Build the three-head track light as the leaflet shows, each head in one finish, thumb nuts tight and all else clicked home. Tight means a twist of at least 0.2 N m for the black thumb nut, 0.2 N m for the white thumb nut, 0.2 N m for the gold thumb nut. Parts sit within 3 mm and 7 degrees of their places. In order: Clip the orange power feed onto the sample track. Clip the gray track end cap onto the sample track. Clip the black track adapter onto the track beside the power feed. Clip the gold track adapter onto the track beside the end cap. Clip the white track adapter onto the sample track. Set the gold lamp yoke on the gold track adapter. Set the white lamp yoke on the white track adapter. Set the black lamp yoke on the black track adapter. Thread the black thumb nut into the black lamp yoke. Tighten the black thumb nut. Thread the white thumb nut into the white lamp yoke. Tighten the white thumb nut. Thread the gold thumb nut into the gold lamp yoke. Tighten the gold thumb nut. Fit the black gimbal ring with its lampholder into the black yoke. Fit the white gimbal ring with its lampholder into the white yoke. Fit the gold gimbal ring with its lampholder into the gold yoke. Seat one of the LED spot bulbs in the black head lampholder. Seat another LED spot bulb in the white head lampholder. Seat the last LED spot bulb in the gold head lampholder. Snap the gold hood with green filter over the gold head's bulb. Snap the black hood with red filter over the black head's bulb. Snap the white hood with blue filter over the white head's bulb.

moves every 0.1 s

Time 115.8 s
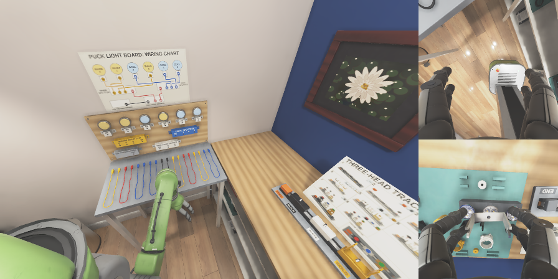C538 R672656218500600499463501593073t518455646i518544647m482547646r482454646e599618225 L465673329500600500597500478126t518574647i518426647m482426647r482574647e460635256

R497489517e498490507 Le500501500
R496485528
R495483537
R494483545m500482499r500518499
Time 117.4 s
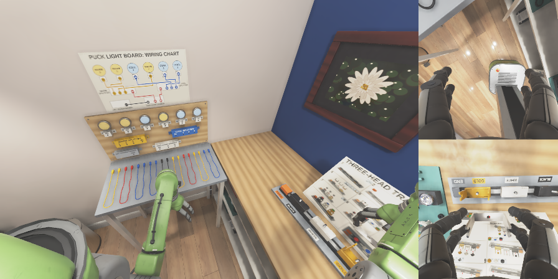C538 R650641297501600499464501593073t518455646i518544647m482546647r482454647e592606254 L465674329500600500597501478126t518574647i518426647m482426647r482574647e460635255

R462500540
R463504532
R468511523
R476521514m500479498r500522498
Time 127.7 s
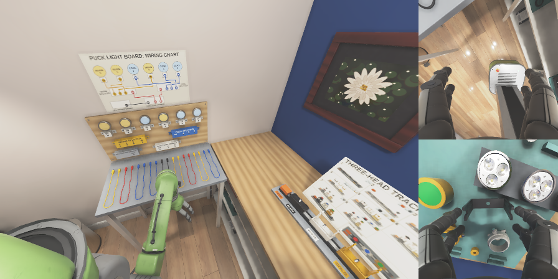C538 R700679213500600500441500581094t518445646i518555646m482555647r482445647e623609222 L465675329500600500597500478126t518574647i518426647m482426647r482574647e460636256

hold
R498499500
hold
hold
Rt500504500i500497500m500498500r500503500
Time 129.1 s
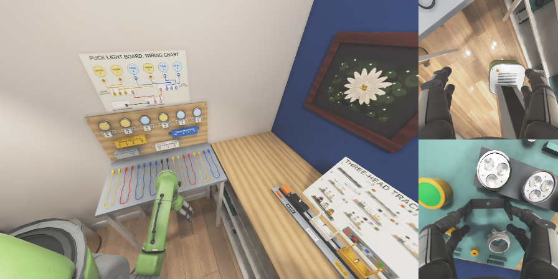C538 R699679214500600500441500581078t518452646i518547646m482541647r482458646e623610222 L465675329500600500597500478126t518574647i518426647m482426647r482574647e460636256

Rt500514499i500475497m500479497r500521497
Rt500511500i500482499m500490499r500511499
Rt500508500i500489499m500502500r500499500
Rt500505500i500492500m500509501r500491502
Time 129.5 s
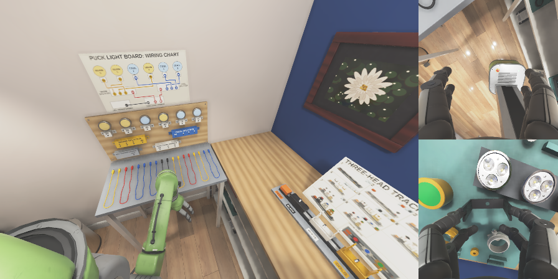C538 R699679213500600500441500581077t518452646i518545646m482530646r482470645e623610222 L465675329500600500597500478126t518574647i518426647m482426647r482574647e460636256

Rt500504500i500494500m500510501r500490501
R499497499t500502500i500496500m500509501r500491501
R498489499t500501500i500497500m500507500r500493500
R498477500i500498500m500505500r500494500
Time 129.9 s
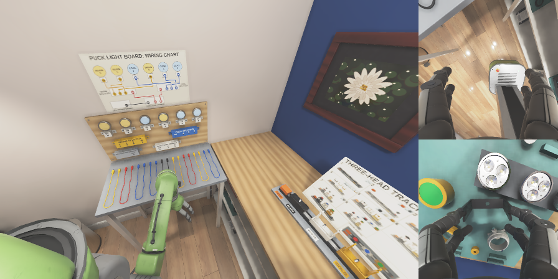C538 R699676213500600500441500581079t518451646i518546646m482540646r482460646e623609222 L465675329500600500597500478126t518574647i518426647m482426647r482574647e459636256

R498465501t500501500m500504500
R498458502i500499500r500497500
R494461508501501500500i500498500r500499500
R490468517t500503500i500495500m500498500r500502500
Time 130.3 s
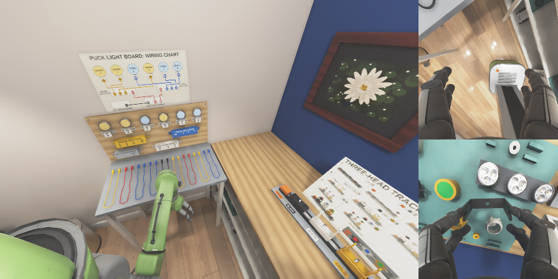C538 R698661216501600501442500581080t518451646i518547646m482543646r482457646e621605223 L465675329500600500597500478126t518574647i518426647m482426647r482574647e460636256

R482476531500501501500t500505500i500492500m500495500r500505500
R476481543500502501500t500506500m500494500r500506500
R473484549500502501500t500508500i500491500m500494500r500506500
R472484550500502501500t500506500i500493500m500498500r500502500
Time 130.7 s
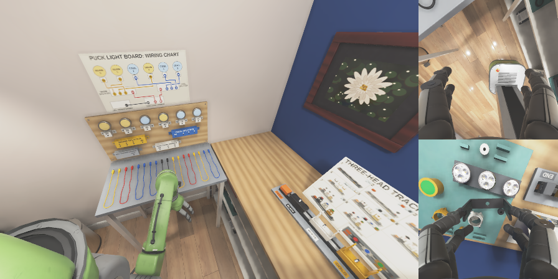C538 R689653233501600500444500583078t518452646i518546647m482537647r482463646e614607230 L465675329499600500597501478126t518574647i518426647m482426647r482574647e460636256

R472484550500503501500t500505500i500494500m500501500r500499500
R472484549t500504500i500494500m500503500
R473484549500503501500i500495500r500497500
R473485549500503501500t500503500m500502500e484489519 Le500501500
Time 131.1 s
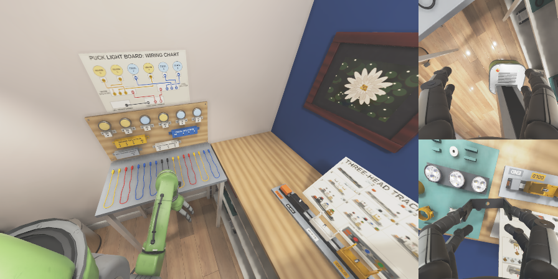C538 R678647254501600499448501585078t518452646i518546647m482539646r482461646e606607238 L465675329499600500597501478126t518574647i518426647m482426647r482574647e460636256

R472486550501503501500m500502500r500498500
R472487550501502501500i500496500
R472490550500503501500r500499500
R472494550500503501500m500501500r500499500
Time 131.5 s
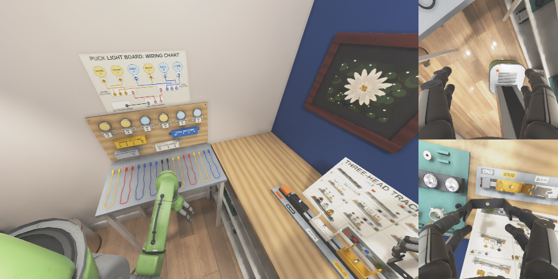C538 R667643275501600499451501587079t518452646i518546647m482540646r482460646e600605246 L465675329500600500597501478126t518574647i518426647m482426647r482574647e460637256

R471497550501503501500
R471499550501503501500r500499500
R472499550500503500500m500501500
R472499550500503500500
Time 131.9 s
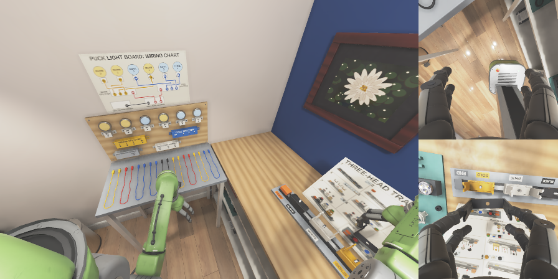C538 R655643297501600499455501589079t518452646i518546647m482541646r482459646e596606255 L465675329500600500597501478126t518574647i518426647m482426647r482574647e460637256

R471499550501503501500
R471499550501502500500
R472498550501502500500
R472499549501503500500
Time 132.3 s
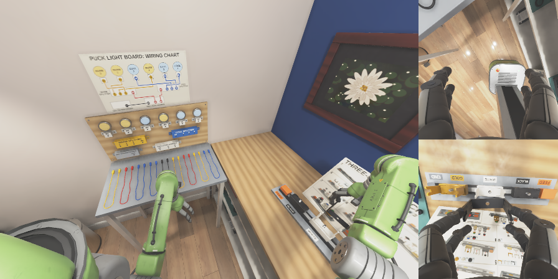C538 R644643318500600499459501591079t518452646i518546647m482541646r482459646e593606265 L465675328500600500597500478126t518574647i518426647m482426647r482574647e460637255

R472499549501503500500
R472500549501502500500
R475505543501502500500
R479512536
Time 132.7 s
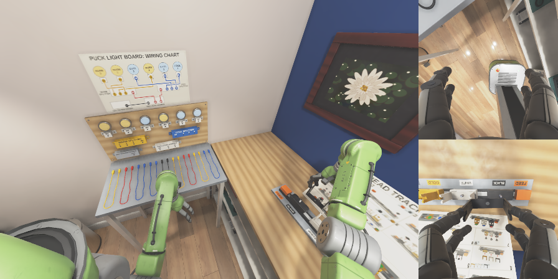C538 R633645338500600499462501592079t518452646i518546647m482541646r482459646e591606277 L465675328500600500597500478126t518574647i518426647m482426647r482574647e460637255

R485521527501501500500
R490526518501501500500
R494525510
R496520505502501500500
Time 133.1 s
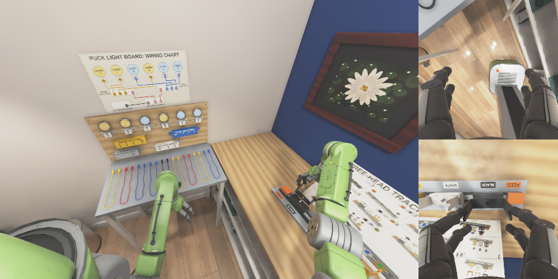C538 R629655345500600499463501593079t518452646i518546647m482541646r482459646e590612283 L465675328500600500597500478126t518574647i518426647m482426647r482574647e460637255

R498511501
hold
hold
hold
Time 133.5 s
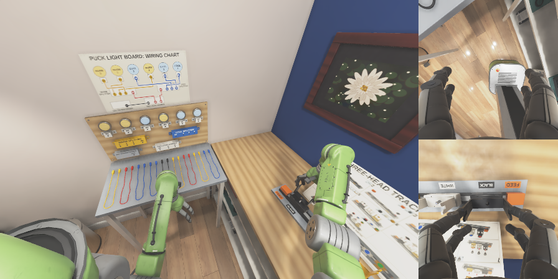C538 R629657346500600500464500593079t518452646i518546647m482541646r482459646e590614283 L465675328500600500597500478126t518574647i518426647m482426647r482574647e460637255

hold
hold
R500499498
hold
R500498498
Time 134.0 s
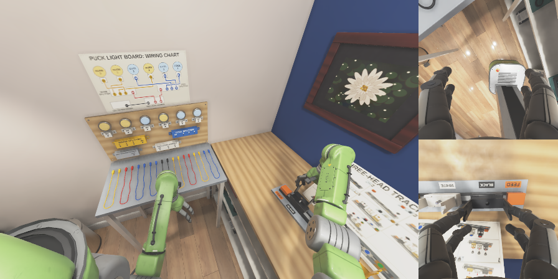C538 R629657345500600500464500593079t518452646i518546647m482541646r482459646e590614282 L465675328500600500597500478126t518574647i518426647m482426647r482574647e460637255

hold
hold
R499501498499500499500
R500504497
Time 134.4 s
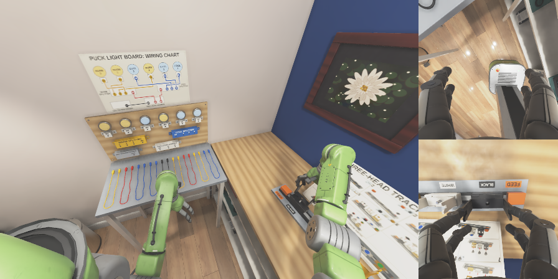C538 R629657345500600499464501593079t518452646i518546647m482541646r482459646e590614282 L465675328500600500597500478126t518574647i518426647m482426647r482574647e460637255

R500505498
R500504499
R499505499
R499506498
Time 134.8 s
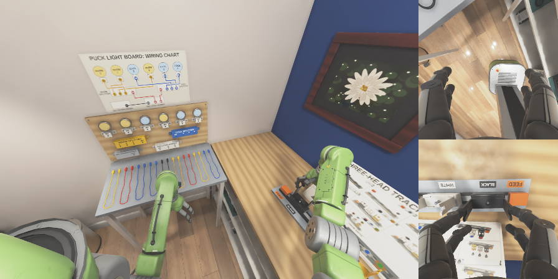C538 R629660345500600499464501593079t518452646i518546647m482541646r482459646e589616282 L465675328500600500597500478126t518574647i518426647m482426647r482574647e460637255

R499504499
hold
R499499499
hold
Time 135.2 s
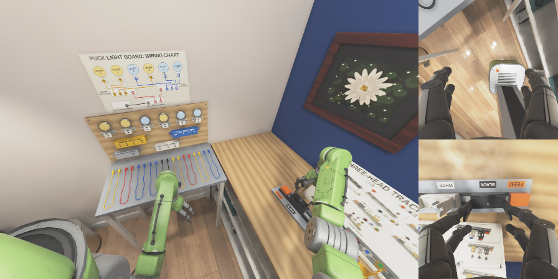C538 R629661345500600499464501593079t518452646i518546647m482541646r482459646e589616282 L465675328500600500597500478126t518574647i518426647m482426647r482574647e460637255

hold
R499504499
R499509499
R499509499
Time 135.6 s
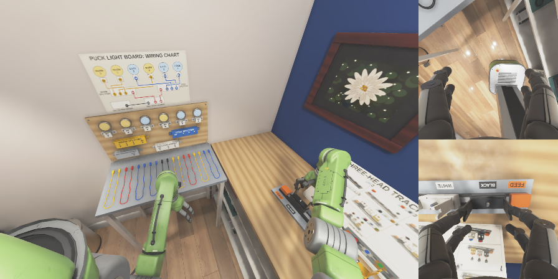C538 R629663345500600499464501593079t518452646i518546647m482541646r482459646e589617282 L465675328500600500597500478126t518574647i518426647m482426647r482574647e460637255

R500505499
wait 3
Rt500501500i500498500
Rt500499500i500499500
Ri500501500m500501500r500499500
Rt500498500i500502500m500502500r500498500
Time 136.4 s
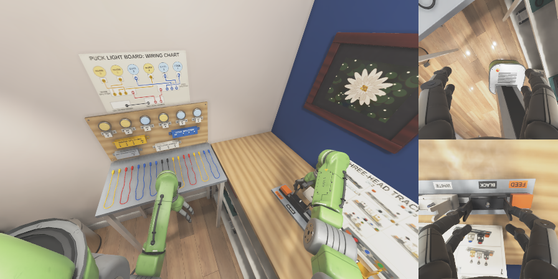C538 R629665345500600499464501593081t518450646i518548647m482542646r482458646e589618281 L465675328500600500597500478126t518574647i518426647m482426647r482574647e460637255

Rt500498500i500503500m500503500r500497500
Rt500497500i500503500m500504500r500496500
Rt500494500i500507500m500511500r500488500
Rt500497500i500505500
Ri500503500r500493500
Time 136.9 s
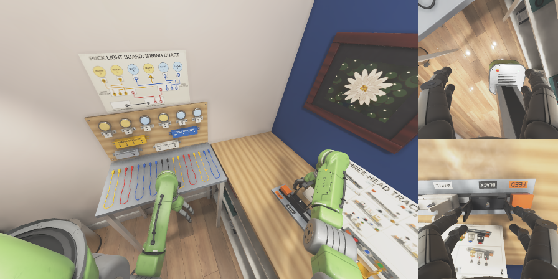C538 R629665345500600499464501593092t518445646i518554647m482551647r482448647e589618281 L465675328500600500597500478126t518574647i518426647m482426647r482574647e460637255

Rt500501500
hold
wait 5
R499494499
R499485499
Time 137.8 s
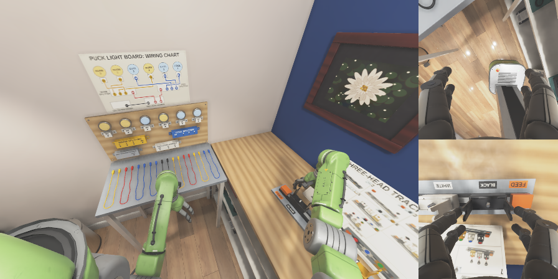C538 R629664345500600499464501593092t518446646i518554647m482554647r482447647e589618281 L465675328500600500597500478126t518574647i518426647m482426647r482574647e460637255

R499478499
R499476499
R499481499
R499490499
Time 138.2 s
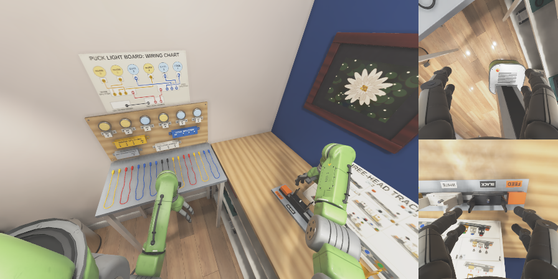C538 R629656345501600499464501593092t518446646i518554647m482554646r482447647e590614282 L465675328500600500597500478126t518574647i518426647m482426647r482574647e460637255

hold
hold
R504494491500497500500t500504500i500498500m500497500r500503500
R508490481500493500500t500510500i500492500m500491500r500509500
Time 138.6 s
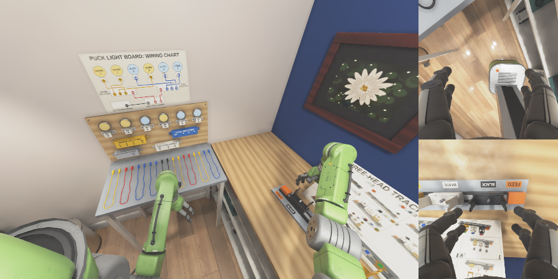C538 R630654344500600499462501593091t518447646i518554647m482553646r482447647e590613282 L465675328500600500597500478126t518574647i518426647m482426647r482574647e460637255

R513490470500489500500t500512500i500488500m500488500r500512500
R517492461500487500500i500488500m500488500r500512500
R521494455500484500500t500505500i500488500m500488500r500512500
R524495453500482500500t500503500i500488500m500488500r500512500
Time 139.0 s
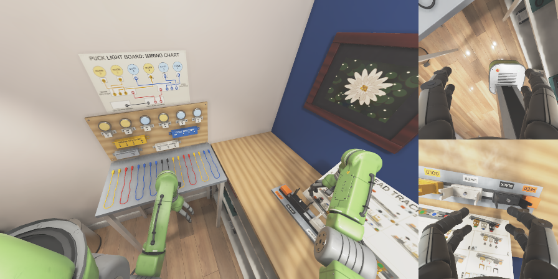C538 R637651329501600500446500584065t518459646i518540647m482539646r482461647e591613272 L465675328500600500597500478126t518574647i518426647m482426647r482574647e460637255

R524496454499481500500t500505500i500488500m500488500r500512500
R523496456499481500500t500510500i500490500m500495500r500505500
R523496458499481500500t500512500i500495500m500495500r500505500
R522496460499481500500t500503500i500494499m500494499r500506499
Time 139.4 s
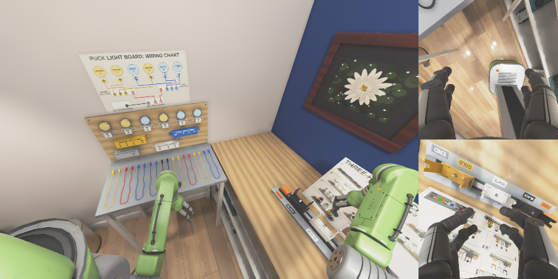C538 R647649311501600501425500566043t518469647i518528647m482529647r482471647e593612262 L465675328500600500597500478126t518574647i518426647m482426647r482574647e460637255

R522496461499481500500t500512497i500478493m500476493r500524493
R522496462499481500500t500504500i500499500m500499500r500501500
R522496463499481500500t500511498i500489497m500489497r500511497
R522496464500481499500t500498501i500510503m500510503r500489503
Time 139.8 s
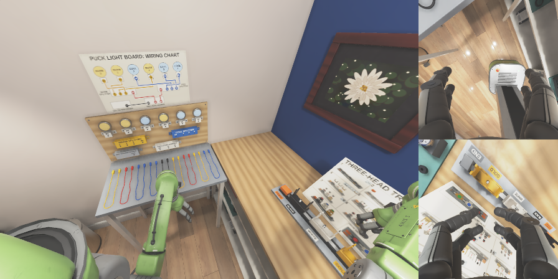C538 R657648295500600500409500542025t518477645i518518645m482518644r482482645e595609255 L465675329500600500597500478126t518574647i518426647m482426647r482574647e460637256

R522496465500481499500m500508502r500492502
R522496465499481500500
R522495465499482500500t500498501
R523495465500481499500
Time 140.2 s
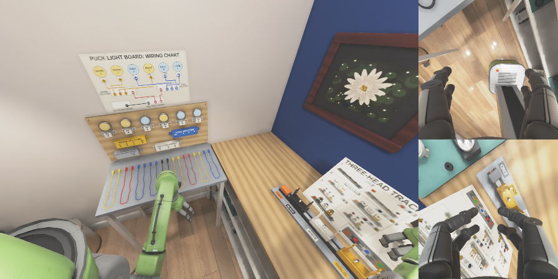C538 R667647281500600500401500516035t518474646i518525647m482525646r482475646e600605249 L465675329500600500597500478126t518574647i518426647m482426647r482574647e460637256

R523496466500481499500
R524495466500481499500
R524496465500481500500e513479488 Le500501500
R524497465500481500500e515482488
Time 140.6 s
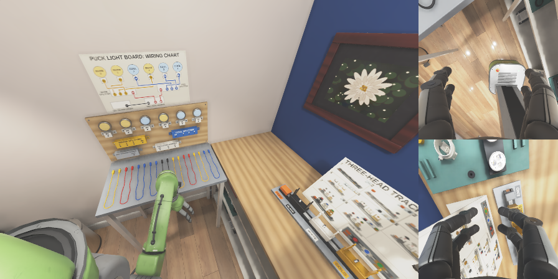C538 R677646267500600501401500488035t518474647i518525647m482526646r482474646e605600244 L465676329500600500597500478126t518574647i518426647m482426647r482574647e460638256

R525500465500482499500e517489488
R525506467500482499500e518500489
R522516471500482499500e516507490
R518528476500482499500
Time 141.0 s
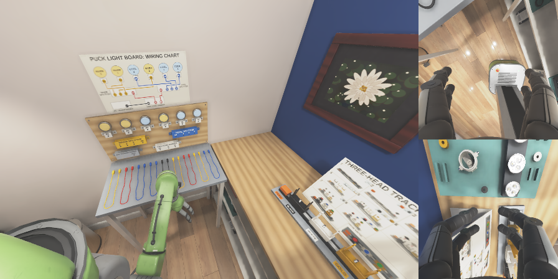C538 R688649253499600501408500462035t518474647i518526647m482526646r482474646e613598239 L465675329500600500597500478126t518574647i518426647m482426647r482574647e460638256

R515538480500482499500
R513543484500483498500
R510542487500486498500
R507536490500489499500
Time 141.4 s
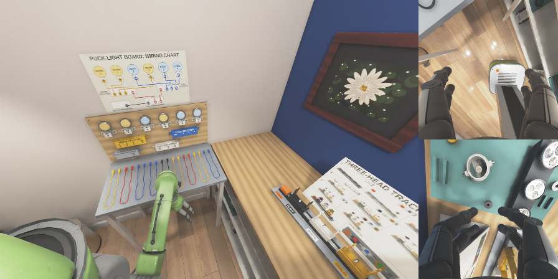C538 R694666246499600501420500440035t518474647i518526647m482526646r482474646e617603236 L465675329500600500597500478126t518574647i518426647m482426647r482574647e460638256

R505528492500492499500
R503520495500495498500
R500510497
R499502499500499499500
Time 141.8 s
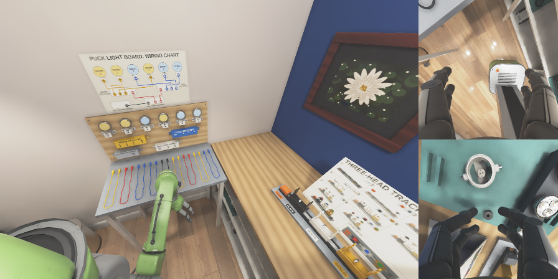C538 R695675244500600501425500434035t518474647i518526647m482526646r482474646e619607235 L465675329500600500597500478126t518574647i518426647m482426647r482574647e460638256

hold
hold
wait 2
R498499500
R498499500
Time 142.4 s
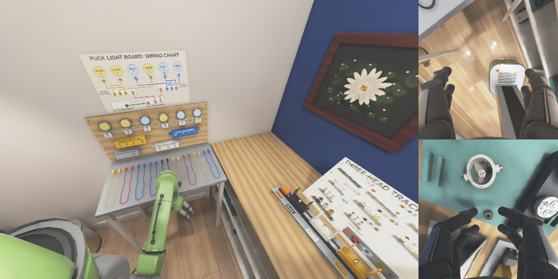C538 R696675244500600501425501433035t518474647i518526647m482526646r482474646e619607235 L465675329500600500597500478126t518574647i518426647m482426647r482574647e460638256

hold
hold
R499505499
R499511500499501500500
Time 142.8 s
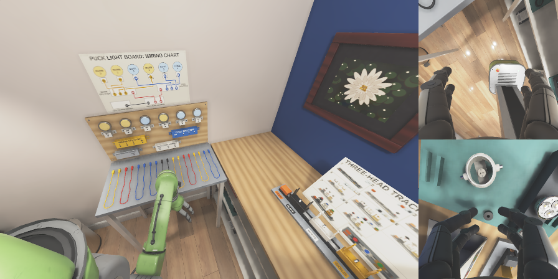C538 R696677244500600500425500433035t518474647i518526647m482526646r482474646e619607235 L465675329500600500597500478126t518574647i518426647m482426647r482574647e460638256

R499515500
R500516500500500500500
R499520499
R498522499
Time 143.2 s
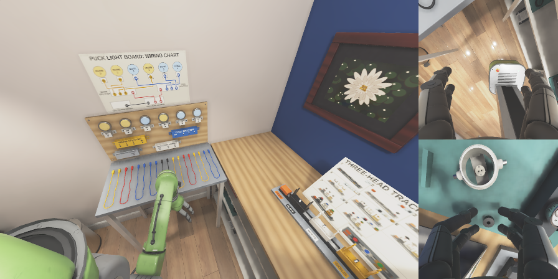C538 R696685244499600500425499434035t518474647i518526647m482526646r482474646e620609236 L465675329500600500597500478126t518574647i518426647m482426647r482574647e460638256

R498517499
R499509499
hold
hold
hold
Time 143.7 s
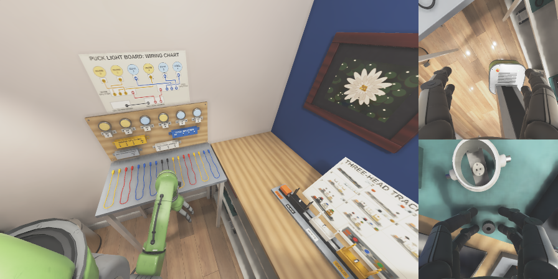C538 R696688244500600500425500434035t518474647i518526647m482526646r482474646e620611236 L465675329500600500597500478126t518574647i518426647m482426647r482574647e460638256

Rt500490501i500507501m500497501r500503501
hold
Rt500490501i500507501
Rt500490500i500507501m500496500r500504500
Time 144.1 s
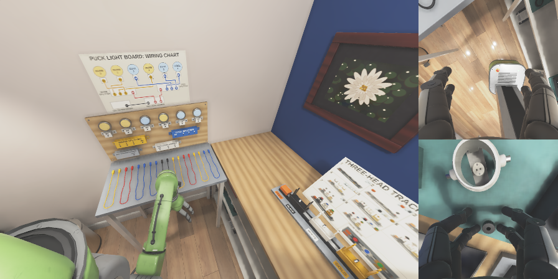C538 R696688244500600500425500434054t518463648i518533648m482523647r482477647e620611236 L465675329500600500597500478126t518574647i518426647m482426647r482574647e460638256

Rt500491500i500507501m500496500r500504500
Rt500492500i500507501m500496500r500504500
Rt500492499i500506500m500496500r500505500
Rm500495499r500505499
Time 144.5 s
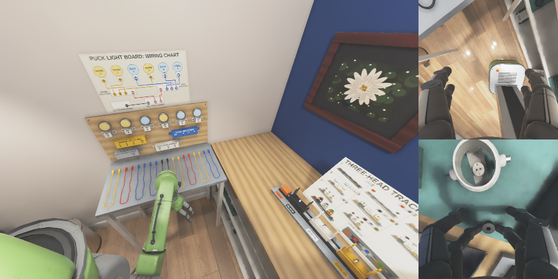C538 R696688244500600500425500434073t518452647i518541649m482520648r482481648e620611236 L465675329500600500597500478126t518574647i518426647m482426647r482574647e460638256

Rt500496499i500504499m500494499r500506499
Ri500504499r500506498
Ri500504499
Ri500505499
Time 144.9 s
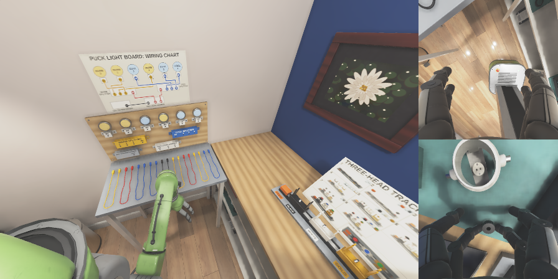C538 R696688244500600500425500434080t518449647i518545648m482519648r482482647e620611236 L465675329500600500597500478126t518574647i518426647m482426647r482574647e460638256

R499498499i500505499
R498490499i500505499m500494498
R498479500
R499467500
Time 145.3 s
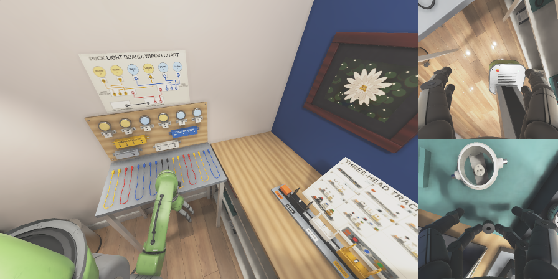C538 R695683244500600500425500434085t518449647i518550647m482519648r482482647e619610236 L465675329500600500597501478126t518574647i518426647m482426647r482574647e460638256

R499459500
R497452502500499500500
R495448505500497500500
R491447509500495501500
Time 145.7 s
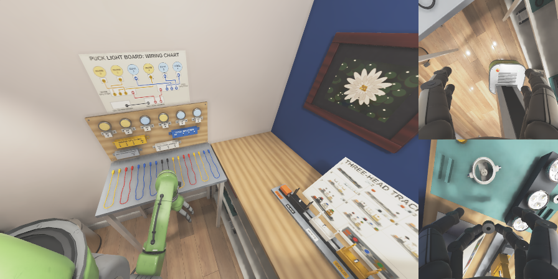C538 R695663246501600500427501432086t518449647i518551646m482519648r482481647e617604236 L465675329500600500597501478126t518574647i518426647m482426647r482574647e460638256

R489448513500495501500
R486452519500495501500
R483457524500494501500
R478466531500493501500
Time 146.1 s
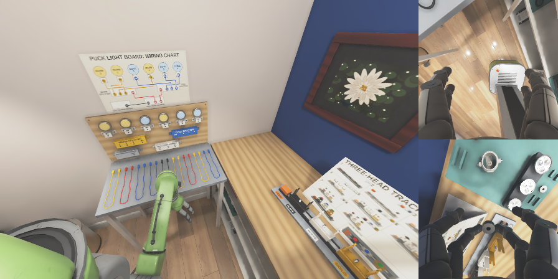C538 R689644254501600500433501426086t518449647i518551646m482519648r482481647e614596239 L465675329499600500597501478126t518574647i518426647m482426647r482574647e460638256

R473475537500493501500
R470487542499493501500
R468496544500493501500
R468502544500493501500
